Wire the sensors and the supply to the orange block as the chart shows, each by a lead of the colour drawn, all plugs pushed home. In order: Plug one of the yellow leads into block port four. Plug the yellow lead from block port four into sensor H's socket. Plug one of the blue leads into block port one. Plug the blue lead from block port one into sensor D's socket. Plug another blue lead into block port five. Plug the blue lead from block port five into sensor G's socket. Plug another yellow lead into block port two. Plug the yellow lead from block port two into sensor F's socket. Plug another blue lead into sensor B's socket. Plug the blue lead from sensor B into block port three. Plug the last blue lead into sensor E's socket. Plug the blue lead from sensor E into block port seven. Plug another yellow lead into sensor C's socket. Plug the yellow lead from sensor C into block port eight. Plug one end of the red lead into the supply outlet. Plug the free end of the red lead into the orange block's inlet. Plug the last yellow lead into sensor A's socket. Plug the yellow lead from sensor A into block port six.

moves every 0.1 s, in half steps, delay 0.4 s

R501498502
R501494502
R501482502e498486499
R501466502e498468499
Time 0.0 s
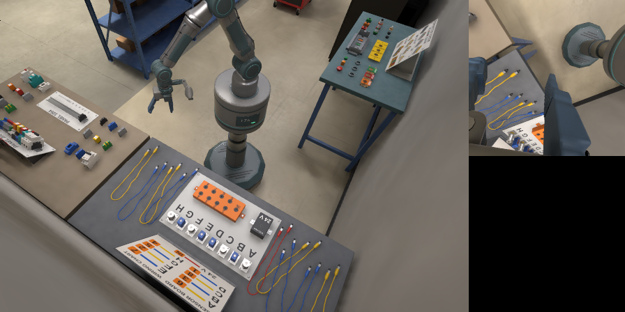C557 R431764491501600500597499526090e492637527

R501452502e498456499
R503444503e503454503
R501446502e501456502
R501452502e498458499
R501456502e496458499
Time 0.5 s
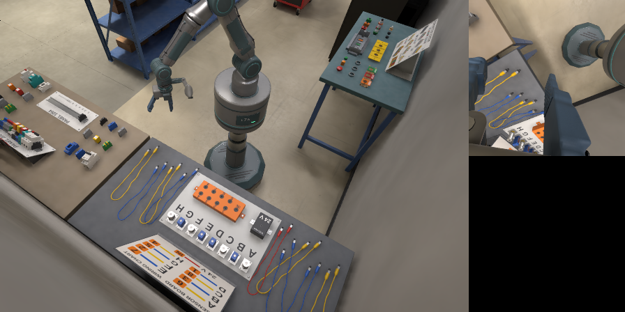C557 R431760491501600500597499526090e492631527

R501456502e496458499
R501456502e496458499
R501456502e496458499
R501454502e498458499
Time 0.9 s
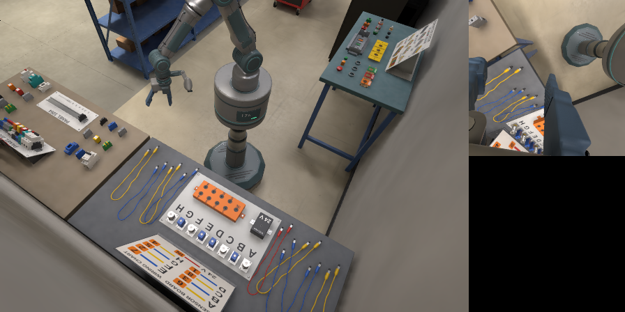C557 R431749491501600500597499526090e493622528

R501458502e496460499
R503472503e491466496
R503488503
hold
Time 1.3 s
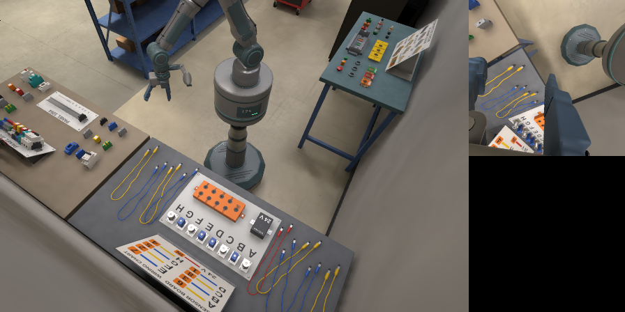C557 R431741491501600500597499526090e493613528

hold
hold
hold
E504500
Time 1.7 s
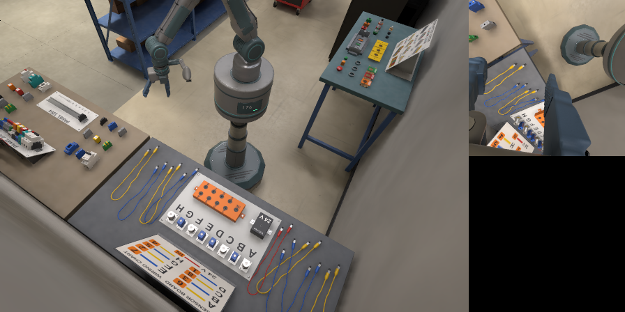C557 R431736491501600500597499526090e492609527

E521502
E551504
E586506
E617508
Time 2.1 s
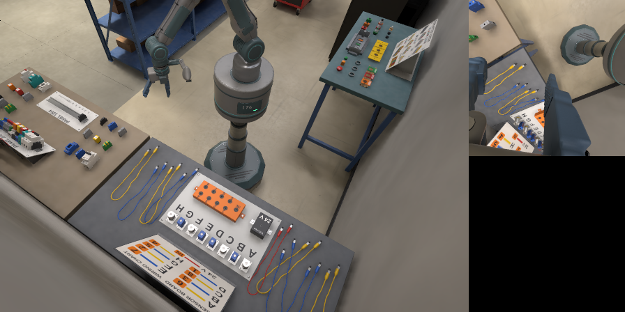C557 R431736491501600500597499526090e492609527

E637510
E643511
E635510
E612508
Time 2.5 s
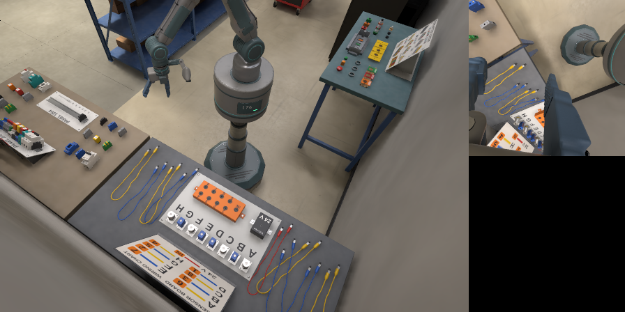C557 R431736491501600500597499526090e492609527

E578505
hold
hold
hold
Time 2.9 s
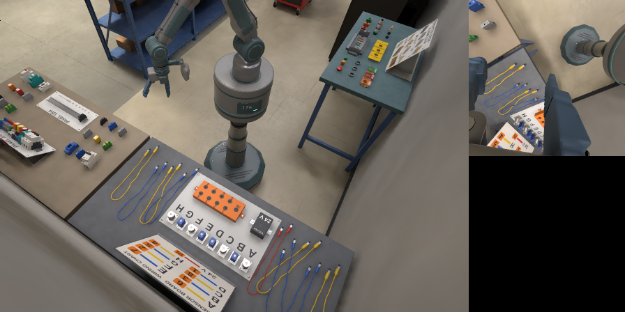C557 R431736491501600500597499526090e492609527

hold
hold
hold
hold
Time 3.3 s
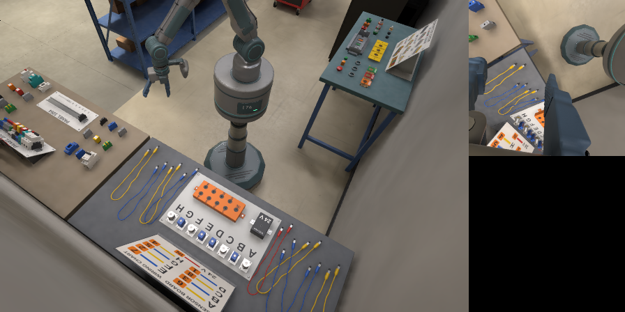C557 R431736491501600500597499526090e492609527

B501498500
B505490500
R499498502 B511480500
R496500499 B517469500
B522460500
B526451500
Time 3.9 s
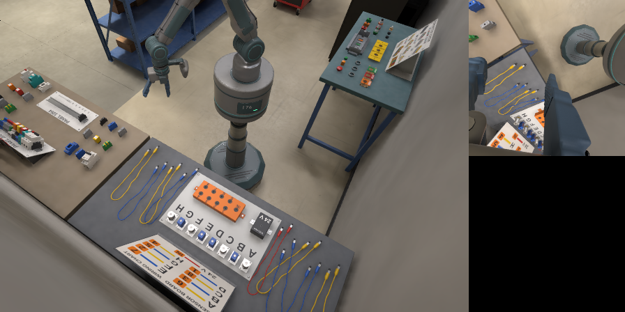C557 R430736490500600500597499526090e491609526

B529445500
B531441499
B532439499
B532439500
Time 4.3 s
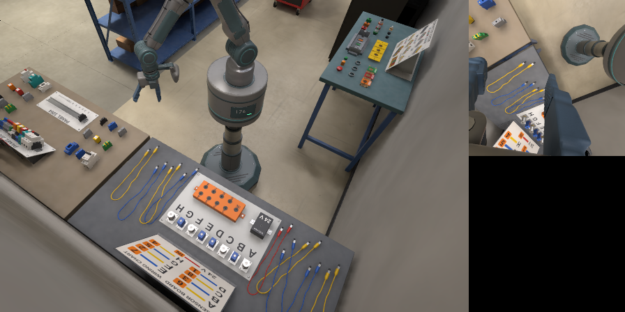C557 R417736478501600500597499526090e478609514

B531442500
B529447500
B525453500
B520461500
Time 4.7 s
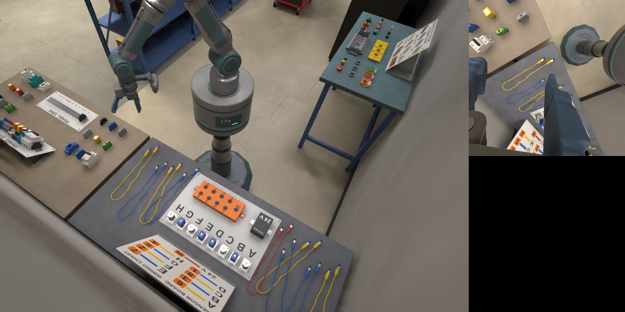C557 R396736459501600500597499525090e458609495

B515471500
B510482500
hold
hold
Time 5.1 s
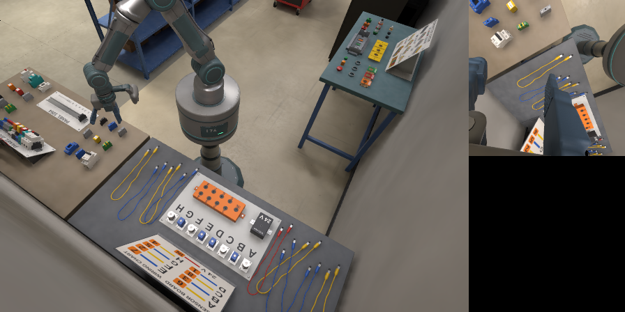C557 R380736444501600501597499526090e442609481

hold
hold
hold
hold
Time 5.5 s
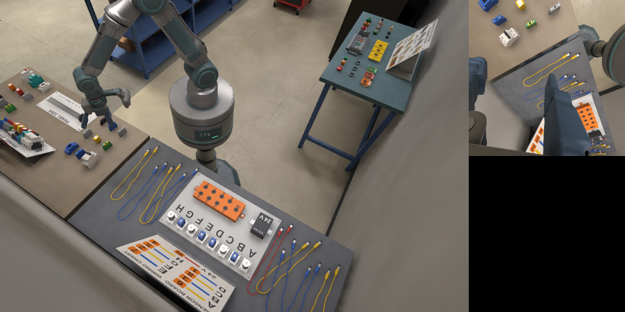C557 R376736441501600501597499525090e438608477

hold
hold
hold
hold
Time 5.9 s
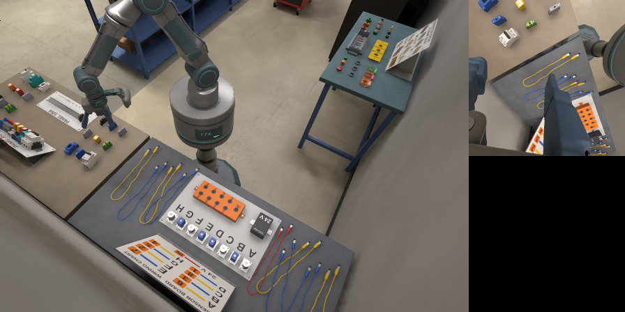C557 R376736440501600501597499525090e438609477

R505498503500500500460
R528500505503500497460
R549506509506500491460
R560518510514504487500
R557532511520512481462
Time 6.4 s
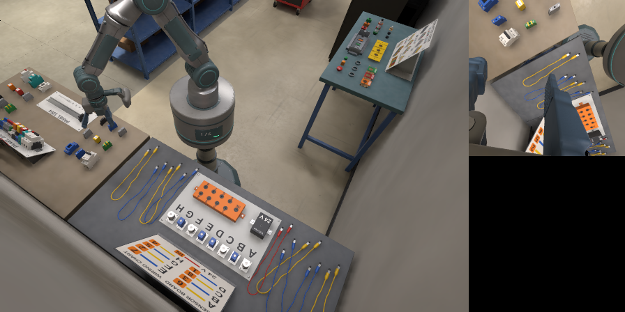C557 R376736441501600500597499525090e438609477

R547542511525516478500
R536546512528516480500
R528550511529516482500
R522552509528516484500
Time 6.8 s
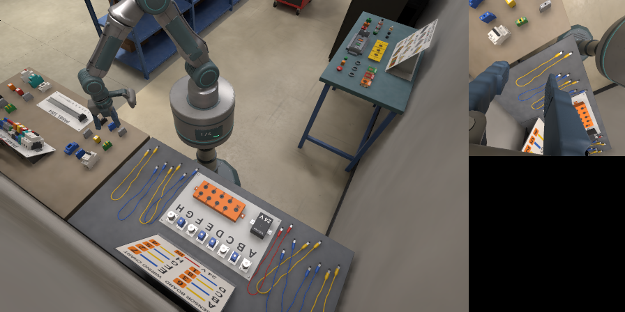C557 R386739442507599507597491523050e438610474

R519554508530516486500
R515552507531514488500
R512552509533514491500
R509554508532514492500
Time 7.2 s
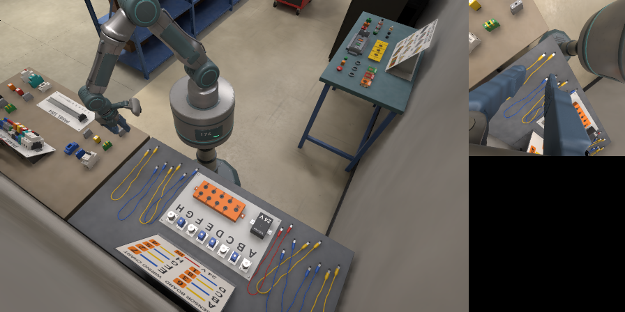C557 R393749444523594525596475508038e427618463

R507556507534514495500
R507554507533514496500
R507554507533512498500
R507554507534510502500
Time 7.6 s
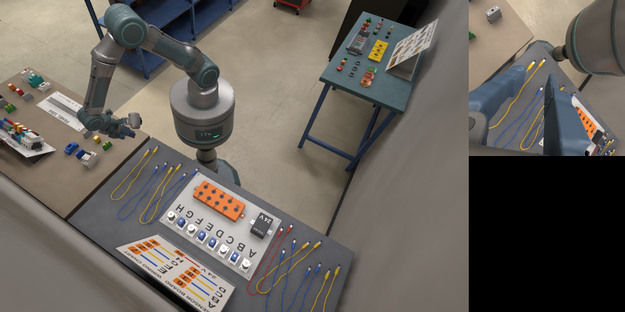C557 R395760445534584543594467491038e417632452

R507554507536508504500
R507554507535508506500
R505554507534508505500
R505556507533506509500
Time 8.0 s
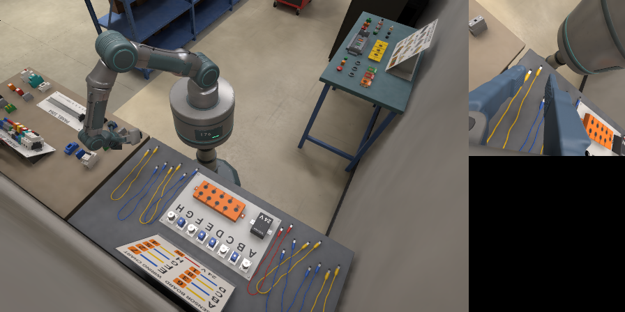C557 R396772446540571558591469474038e409649441

R503556506535504510500
R506556505533504511500
R504554504522502507500
R504546504510500504500
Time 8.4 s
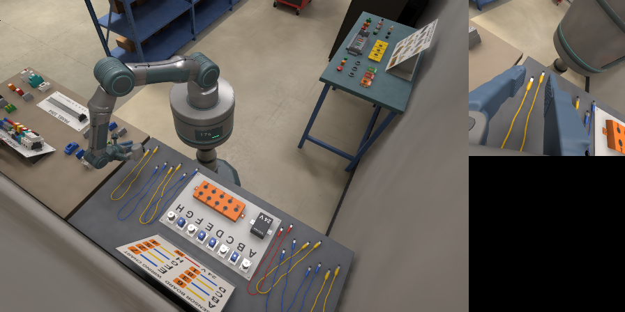C557 R397784446542555572590481462038e405668432

R505528506
hold
hold
hold
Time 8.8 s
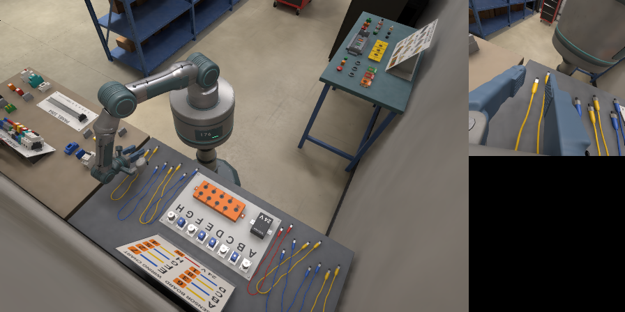C557 R397795447541542581590494457038e404686427

hold
hold
R502496502
R503494504
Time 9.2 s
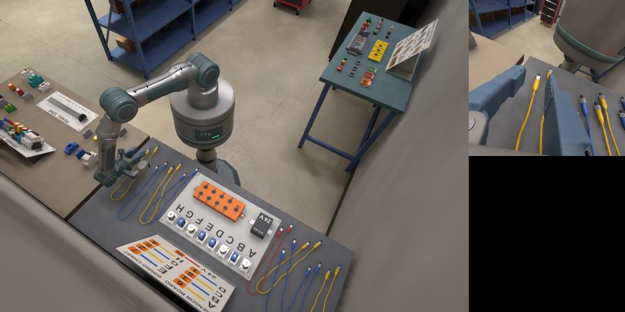C557 R398798447540542581590495458038e404687427

hold
hold
hold
R505506520500500500483
R511514537
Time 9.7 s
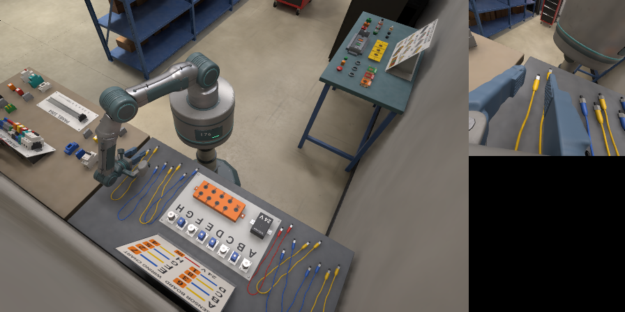C557 R398797447540542581591495458038e404686427

R513520547
R512520543
R508522527
R506524511
R502524502
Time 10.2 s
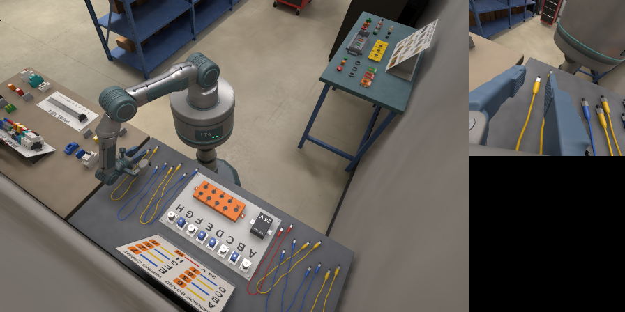C557 R399800452540542581591495458028e402687428

R502522502
R500520502
R500516502
R500510502
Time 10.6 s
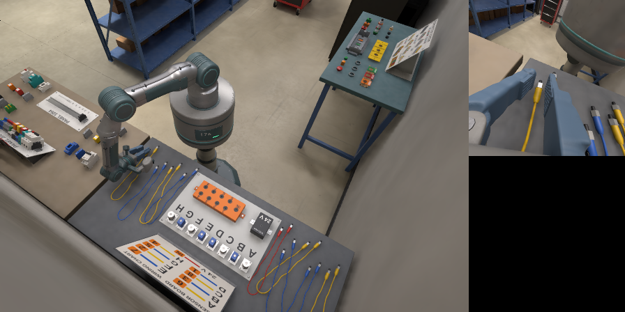C557 R400805456540542581590495458021e401691429

R499506504
R499502504
R499502504
R499502504500500500479
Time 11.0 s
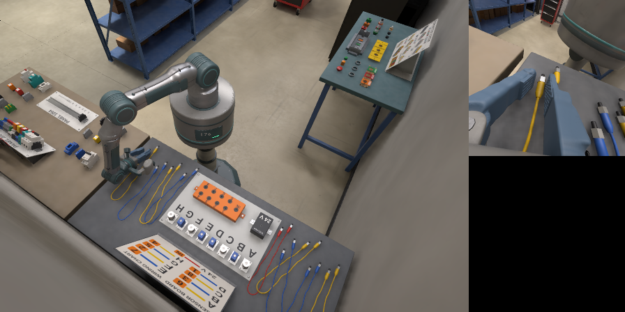C557 R400809456540542581590495458021e401694429

hold
hold
hold
R498496504
